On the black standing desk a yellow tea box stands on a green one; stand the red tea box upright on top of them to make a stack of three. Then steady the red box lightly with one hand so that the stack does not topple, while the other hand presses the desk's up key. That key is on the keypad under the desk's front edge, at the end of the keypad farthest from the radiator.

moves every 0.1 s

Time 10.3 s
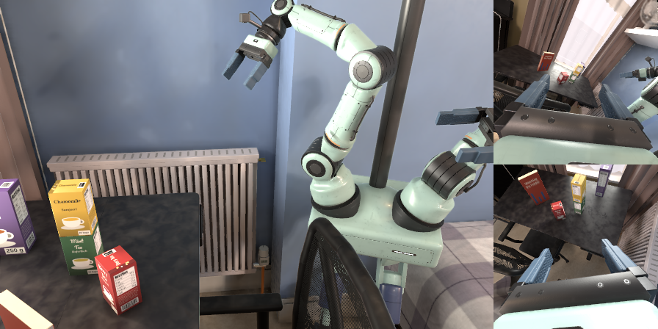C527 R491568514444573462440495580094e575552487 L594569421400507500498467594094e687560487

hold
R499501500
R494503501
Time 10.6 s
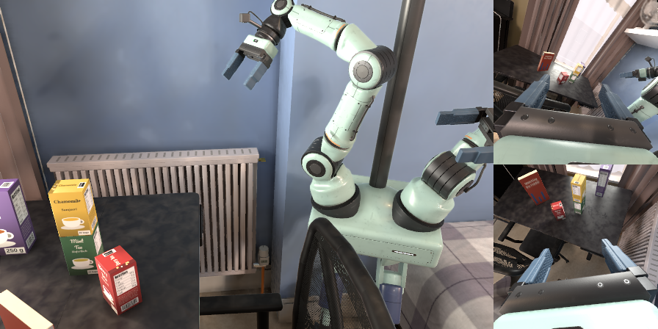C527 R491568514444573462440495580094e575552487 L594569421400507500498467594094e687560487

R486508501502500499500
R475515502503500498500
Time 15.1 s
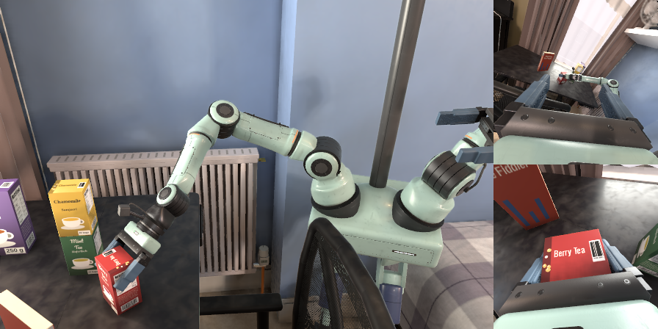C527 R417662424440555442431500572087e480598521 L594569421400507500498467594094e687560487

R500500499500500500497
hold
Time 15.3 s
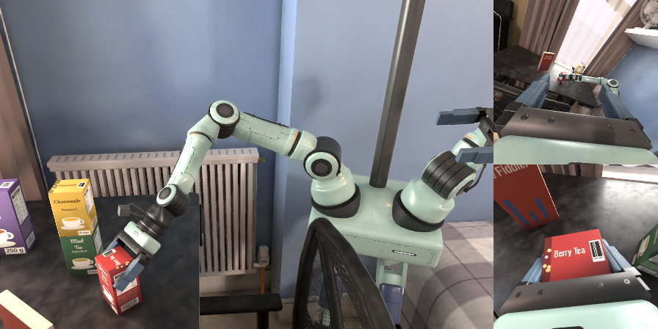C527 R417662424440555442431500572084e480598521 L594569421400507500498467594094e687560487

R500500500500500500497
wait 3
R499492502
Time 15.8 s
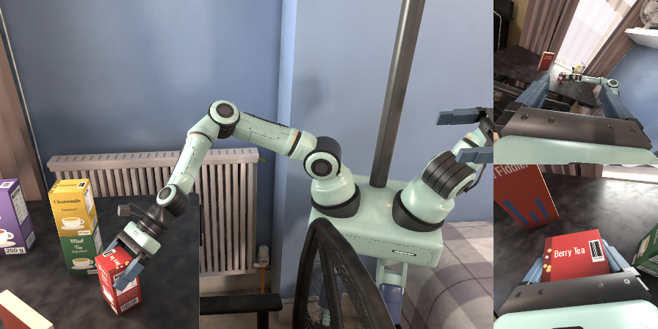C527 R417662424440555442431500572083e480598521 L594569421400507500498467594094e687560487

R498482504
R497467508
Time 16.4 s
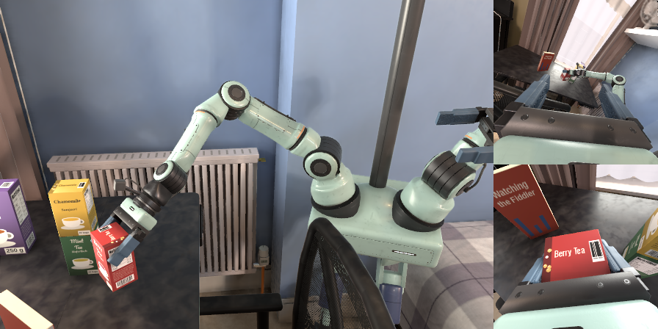C527 R415644429438555445434500575083e489581519 L593569421400507500498467594094e687560487

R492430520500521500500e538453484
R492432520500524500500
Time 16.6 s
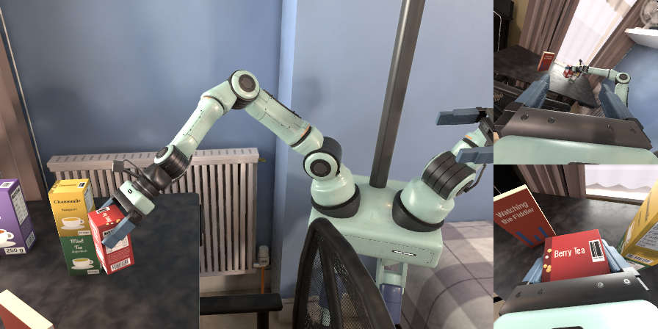C527 R414633432432555452442500581083e495573517 L594569421400507500498467594094e687560487

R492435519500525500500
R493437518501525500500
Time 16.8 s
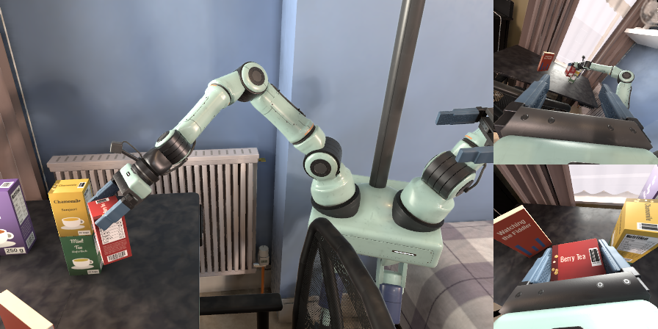C527 R413622435426555461453500588082e500567514 L594569421400507500498467594094e687560487

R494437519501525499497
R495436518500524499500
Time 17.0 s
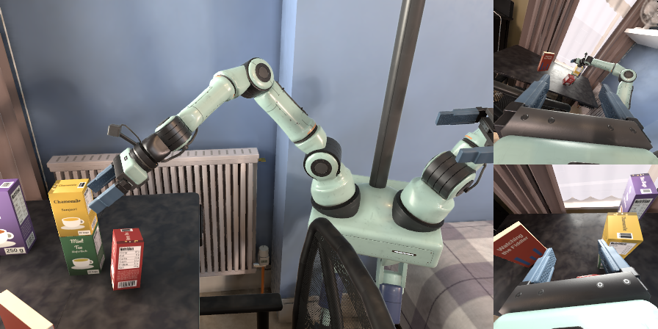C527 R411612438422555472466500594082e503564512 L594569421400507500498467594094e687560487

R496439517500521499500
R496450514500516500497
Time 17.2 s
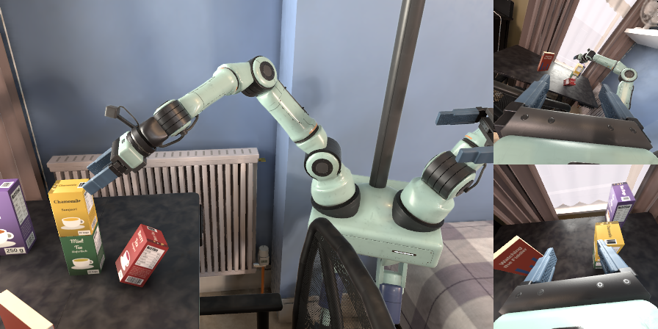C527 R411602441419556482478500598079e505563510 L594569421400507500498467594094e687560487

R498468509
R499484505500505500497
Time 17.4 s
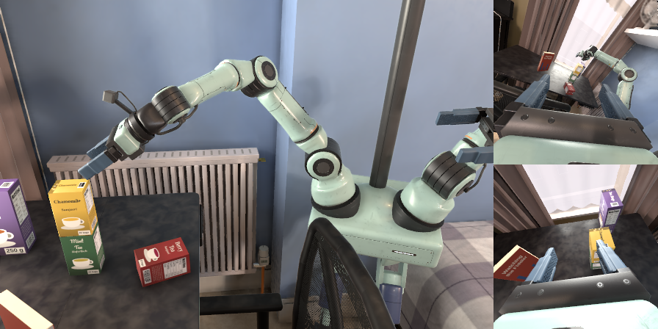C527 R410596443418556487485500599076e505563509 L594569421400507500498467594094e687560487

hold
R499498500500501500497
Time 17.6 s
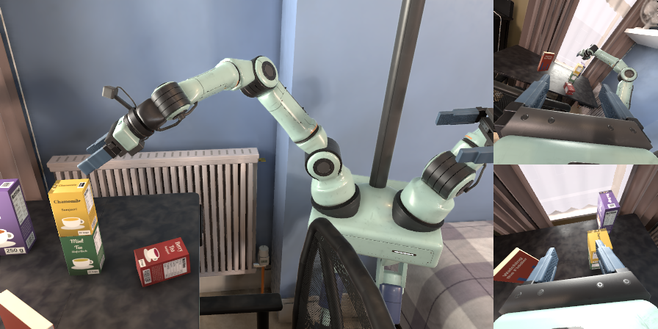C527 R410594443418556489486500599073e505563508 L594569421400507500498467594094e687560487

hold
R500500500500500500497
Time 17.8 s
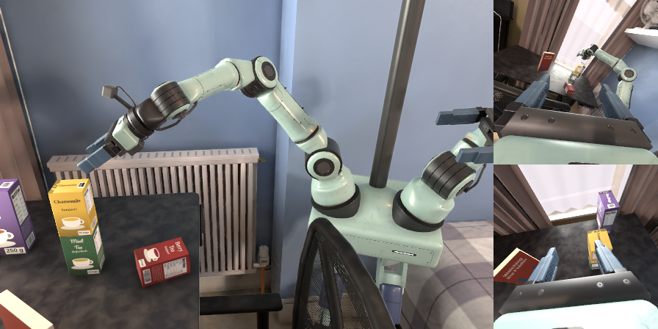C527 R410594443418556489487500599070e505563508 L594569421400507500498467594094e687560487

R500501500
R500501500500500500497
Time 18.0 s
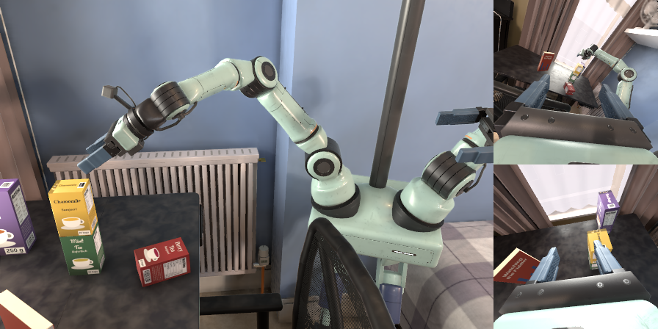C527 R410594443418556489487500599067e505563508 L594569421400507500498467594094e687560487

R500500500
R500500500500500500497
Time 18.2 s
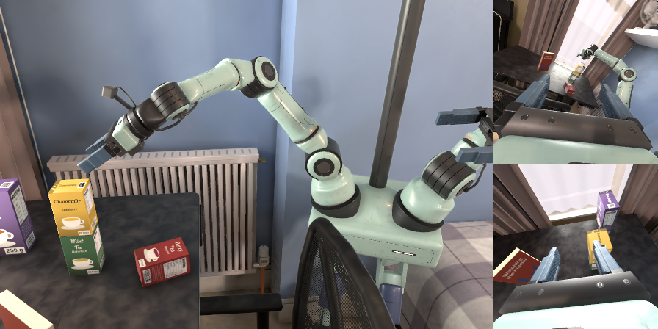C527 R410594443418556489487500599064e505563508 L594569421400507500498467594094e687560487

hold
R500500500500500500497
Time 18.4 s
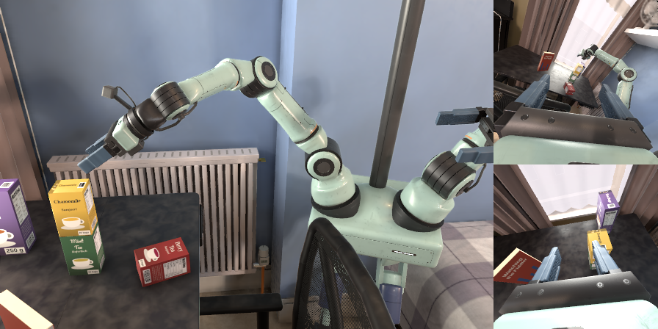C527 R410594443418556489487500599061e505563508 L594569421400507500498467594094e687560487

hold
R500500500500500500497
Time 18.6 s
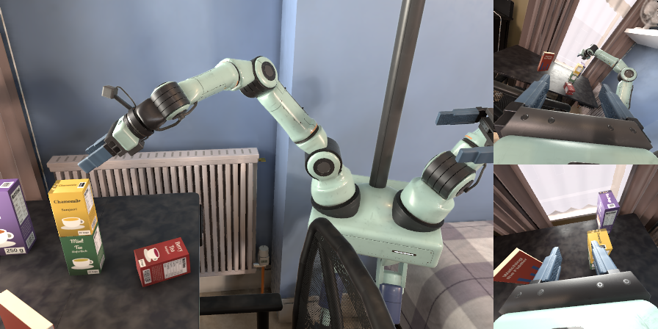C527 R410594443418556489487500599058e505563508 L594569421400507500498467594094e687560487

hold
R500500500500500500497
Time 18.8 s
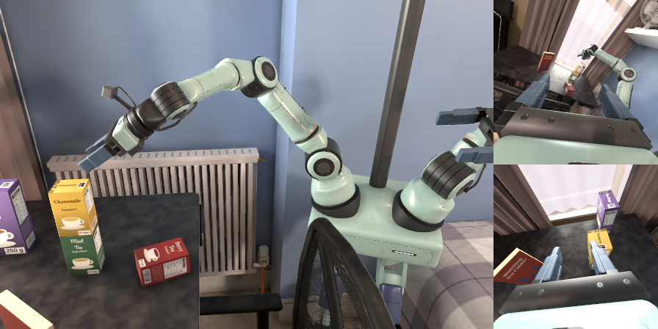C527 R410594443418556489487500599055e505563508 L594569421400507500498467594094e687560487

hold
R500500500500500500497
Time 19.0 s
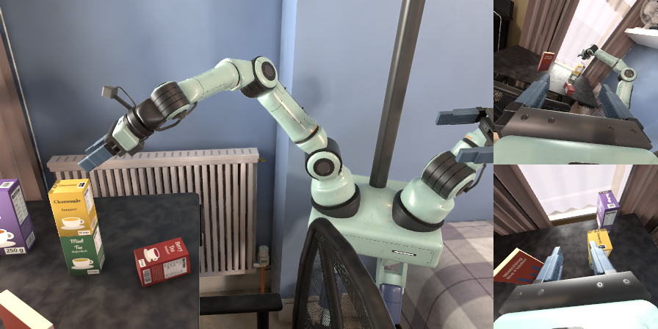C527 R410594443418556489487500599052e505563508 L594569421400507500498467594094e687560487

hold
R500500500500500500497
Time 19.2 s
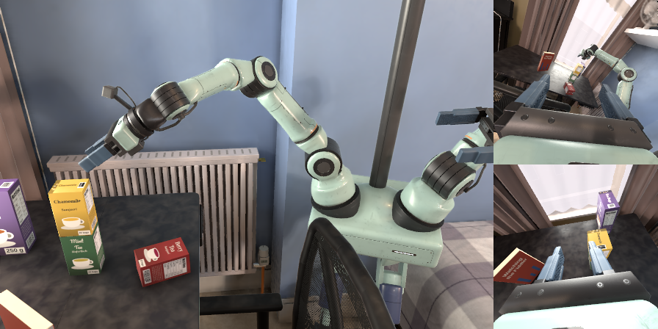C527 R410594443418556489487500599049e505563508 L594569421400507500498467594094e687560487

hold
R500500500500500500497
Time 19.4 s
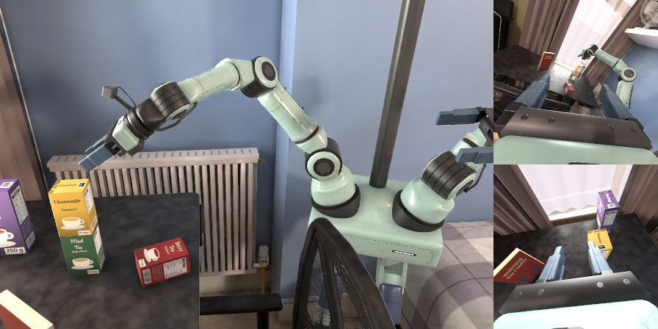C527 R410594443418556489487500599046e505563508 L594569421400507500498467594094e687560487

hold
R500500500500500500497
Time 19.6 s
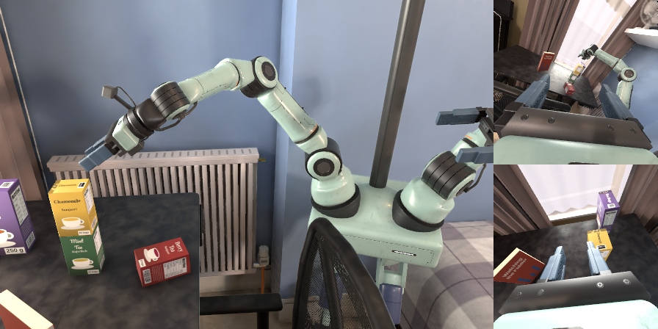C527 R410594443418556489487500599043e505563508 L594569421400507500498467594094e687560487

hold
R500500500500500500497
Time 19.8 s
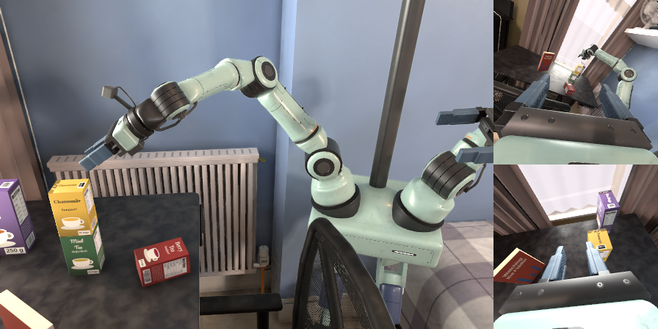C527 R410594443418556489487500599040e505563508 L594569421400507500498467594094e687560487

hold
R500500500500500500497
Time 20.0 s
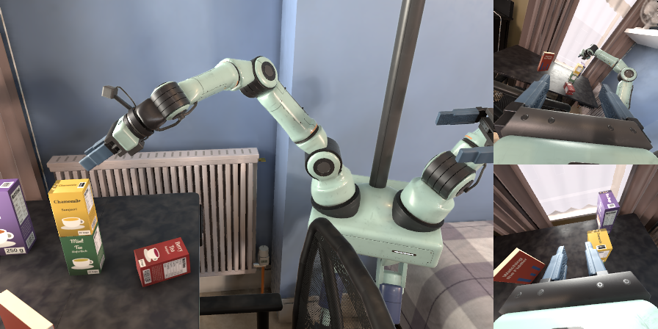C527 R410594443418556489487500599037e505563508 L594569421400507500498467594094e687560487

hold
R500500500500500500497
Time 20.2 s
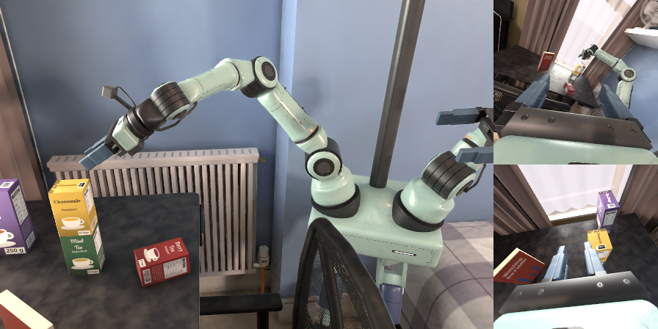C527 R410594443418556489487500599034e505563508 L594569421400507500498467594094e687560487

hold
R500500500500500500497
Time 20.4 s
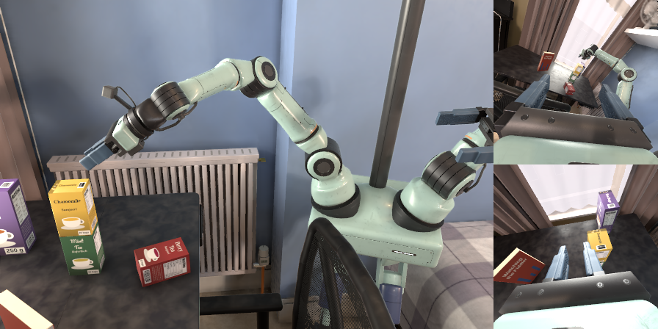C527 R410594443418556489487500599031e505563508 L594569421400507500498467594094e687560487

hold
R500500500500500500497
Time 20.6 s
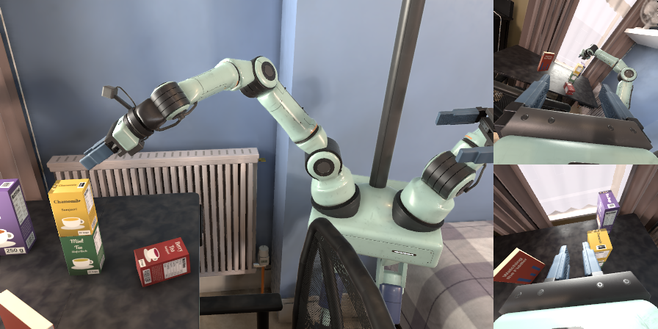C527 R410594443418556489487500599028e505563508 L594569421400507500498467594094e687560487

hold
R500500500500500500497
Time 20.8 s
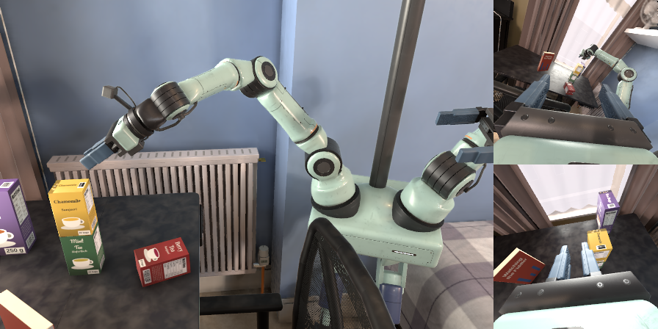C527 R410594443418556489487500599025e505563508 L594569421400507500498467594094e687560487

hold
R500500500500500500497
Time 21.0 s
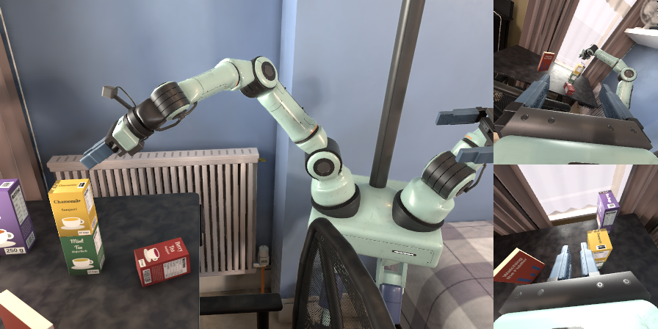C527 R410594443418556489487500599022e505563508 L594569421400507500498467594094e687560487

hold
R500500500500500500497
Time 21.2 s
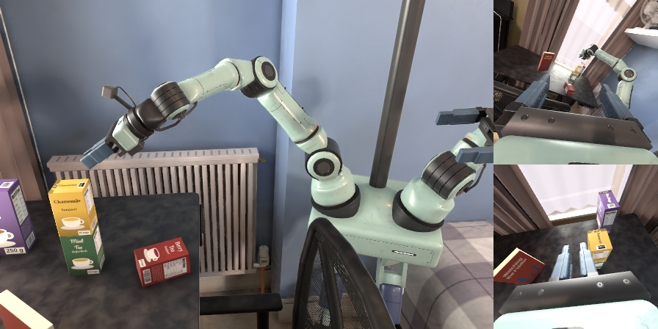C527 R410594443418556489487500599019e505563508 L594569421400507500498467594094e687560487

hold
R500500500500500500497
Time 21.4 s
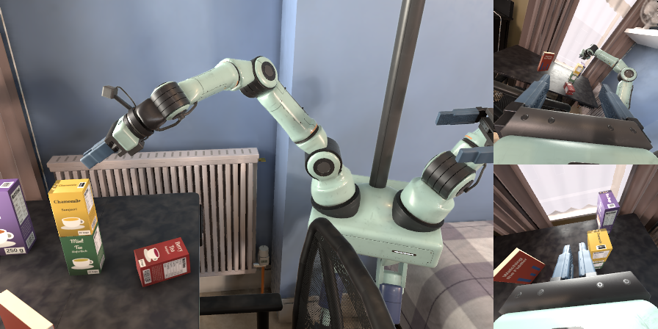C527 R410594443418556489487500599016e505563508 L594569421400507500498467594094e687560487

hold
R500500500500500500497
